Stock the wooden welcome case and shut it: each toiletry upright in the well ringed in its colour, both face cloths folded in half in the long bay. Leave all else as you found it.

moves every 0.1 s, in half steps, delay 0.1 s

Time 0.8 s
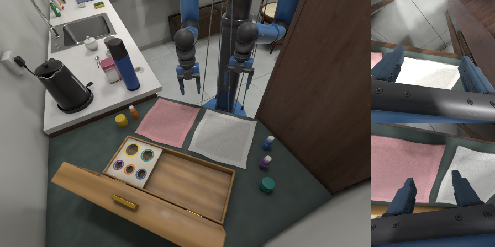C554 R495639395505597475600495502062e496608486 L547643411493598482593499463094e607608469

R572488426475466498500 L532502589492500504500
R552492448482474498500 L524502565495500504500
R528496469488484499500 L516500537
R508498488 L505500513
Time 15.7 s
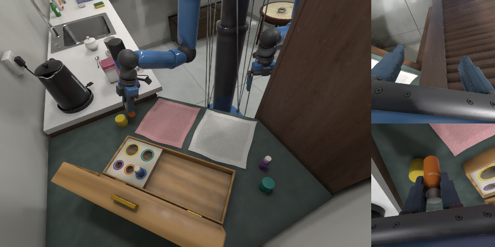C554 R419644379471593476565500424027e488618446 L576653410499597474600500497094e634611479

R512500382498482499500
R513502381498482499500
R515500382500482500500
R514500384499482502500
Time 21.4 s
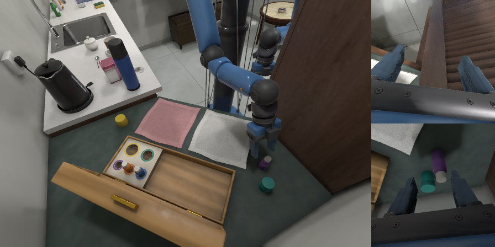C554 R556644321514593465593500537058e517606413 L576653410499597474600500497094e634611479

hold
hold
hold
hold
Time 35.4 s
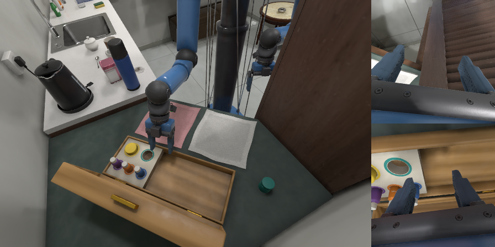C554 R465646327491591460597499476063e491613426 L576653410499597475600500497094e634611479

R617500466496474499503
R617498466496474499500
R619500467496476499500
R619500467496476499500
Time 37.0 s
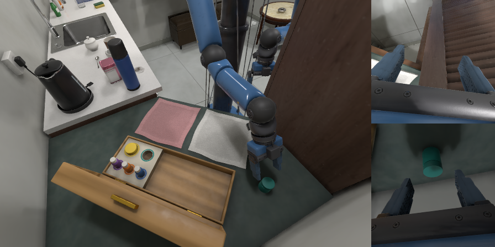C554 R554647303519587454592500539071e517601405 L576653410499597474600500497094e634611479

hold
R503516492
R507534483
R508544477
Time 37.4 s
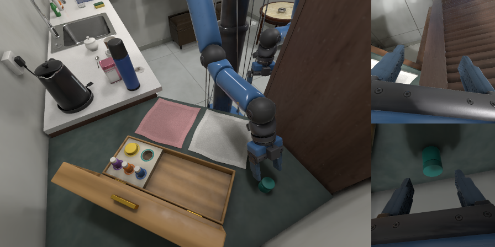C554 R555648302520586454592500539071e517600405 L576653410499597474600500497094e634611479

R508544474500500500461
R506540477
R505532482
R504516491
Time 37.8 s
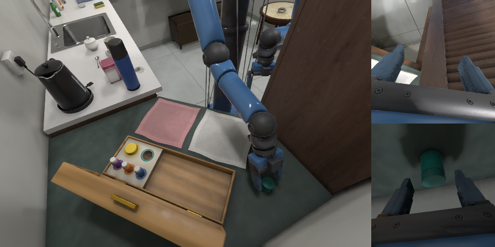C554 R556658296520587454592500539071e519594398 L576653410499597474600500497094e634611479

hold
hold
R499500502
hold
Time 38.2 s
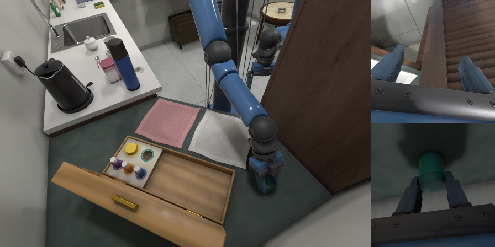C554 R557660295520586454592500539041e520592396 L576653410499597474600500497094e634611479

R500500500
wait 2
R500474500
R494448501500502500500
R476432508500506500500
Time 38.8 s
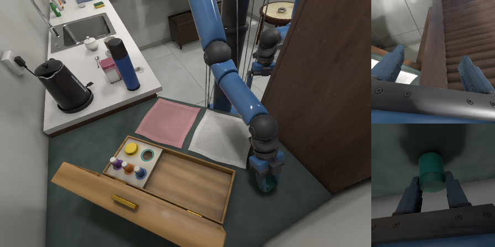C554 R557656295519586454592500538041e520593397 L576653410499597475600500497094e634611479

R451432515500510500500
R418456524500516500500
R392482531500520500500
R381498533500522500500
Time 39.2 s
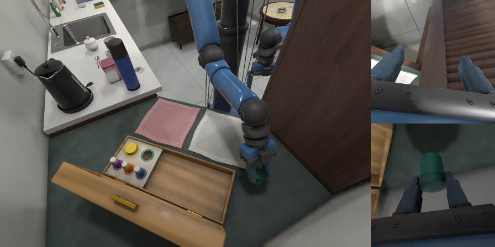C554 R543645299515586452596500529041e515600403 L576653410499597475600500497094e634611479

R379500532500524500500
R381502533502524501500
R382502536502524501500
R382502536500524500500
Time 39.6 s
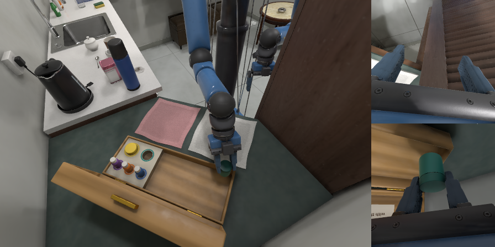C554 R517645307506587450599500512041e505607413 L576653410499597475600500497094e634611479

R383500534499524502500
R380500535501524503500
R380502535502524501500
R383502534500524500500
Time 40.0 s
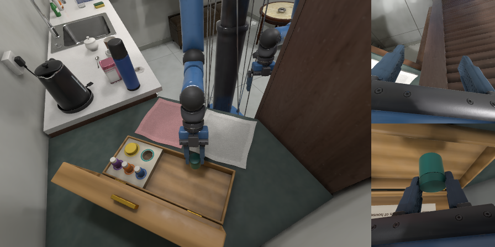C554 R490645315497587450600500494041e498612421 L576653410499597474600500497094e634611479

R384500535500524500500
R383500537500524500500
R384500535500524500500
R386500534499522502500
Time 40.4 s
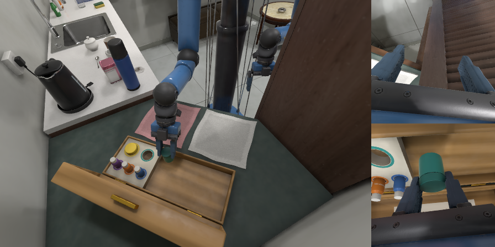C554 R464645323489587451597499476041e491613426 L576653410499597475600500497094e634611479

R394502532501520503500
R424510523502516501500
R455514513500510500500
R481510507
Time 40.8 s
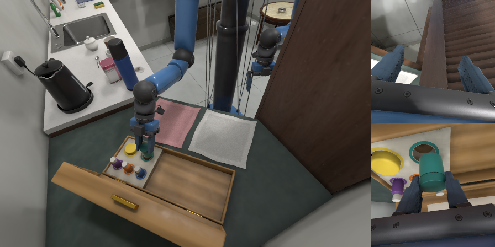C554 R444647329482587454593500463041e486613427 L576653410499597474600500497094e634611479

R496502502
hold
hold
R500514500
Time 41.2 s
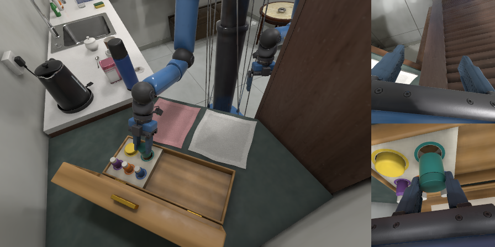C554 R443648329481587454593500462041e486613428 L576653410499597475600500497094e634611479

R498528499
R500532500
R500530500
R502530501
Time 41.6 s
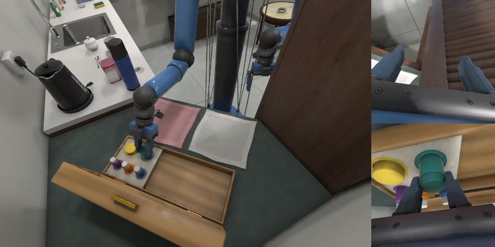C554 R443654329481587454593500462041e486614428 L576653410499597474600500497094e634611479

R502526501
R502516501
hold
hold
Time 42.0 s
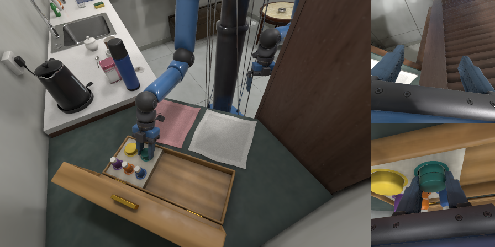C554 R443658329481586453593500462041e486614429 L576653410499597474600500497094e634611479

R499500502500502500517
hold
R500500500
hold
hold
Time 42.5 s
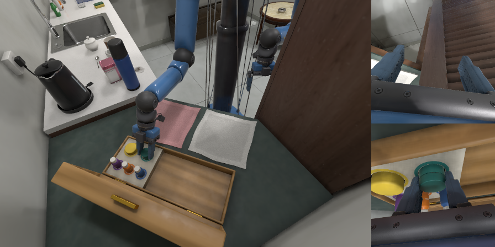C554 R443658329481586454592500461041e486614429 L576653410499597474600500497094e634611479

hold
hold
hold
R502494501 L499500502500502500500
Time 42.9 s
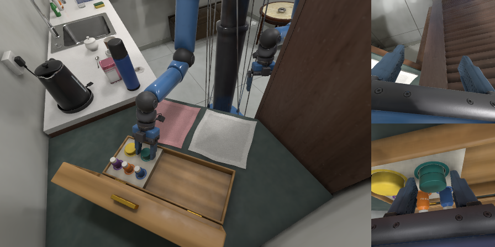C554 R443658329481587454592500461058e486614429 L576653410499597475600500497094e634611479

R503472507 L498498503501510498500
R507450514502496501500 L494498506501520496497
R518440524504486505500 L489498505499526494500
R530442530506474506500 L488498504500530493493
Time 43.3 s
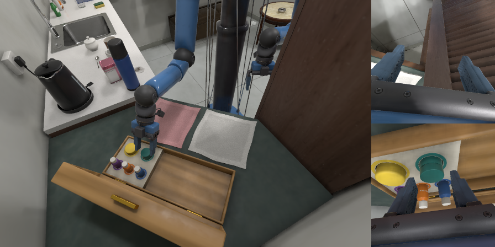C554 R444651331481587454593501464058e487614430 L575653411499597475599498486094e634612479

R541464535509462508500 L483496500503534492500
R549490535511452512497 L479496495503536492485
R550504534512448515500 L475496490501538491500
R549506535513448513500 L470496484501538491491
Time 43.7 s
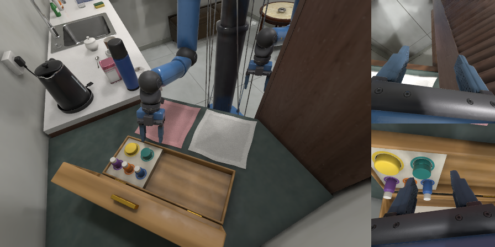C554 R454645339488589455599511495058e489616435 L571652411498597476592492461079e632613476

R549506535513448513500 L465498481501538491500
R547506534513448513500 L461498476500538493491
R547506537513448513500 L459496472503538492500
R549506535511448512500 L455496467503536492494
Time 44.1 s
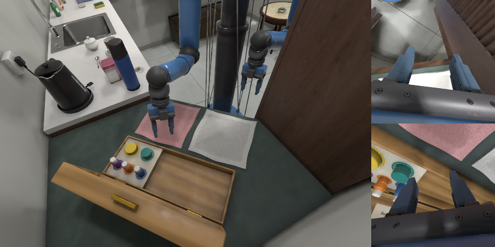C554 R464646347495592460591520535055e493618441 L563652406497597478575487435061e625616469

R549508535511450512500 L450496464501536491500
R546506536513450513497 L446496461500538493497
R546506536513448513500 L443496456500538493500
R547506537512448515500 L440496452500536493500
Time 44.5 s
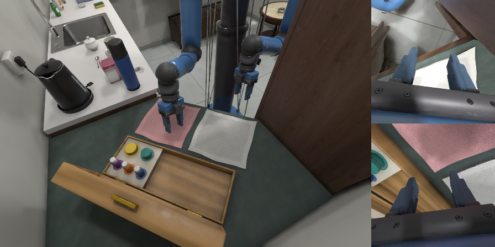C554 R475647355500595468568524569055e495619446 L552651397497598480553484416052e613619459

R547506537512448515500 L444498455502532494500
R546506536511448512500 L451498462502526494500
R545506537511450512500 L461496469501520496500
R541504535511452512500 L470498477499514497497
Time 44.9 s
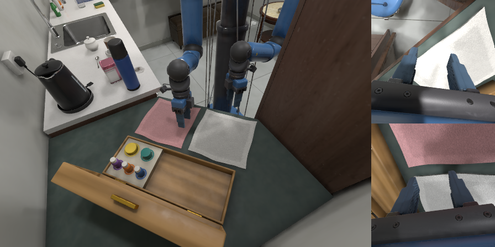C554 R485649363501597476533522592052e498619450 L540651388498598481531483407052e600619448

R534504528510462509500 L485498487500508500497
R525502520507474507500 L495498497500502500497
R512502511504486505500 L500500500500500500497
R503500502
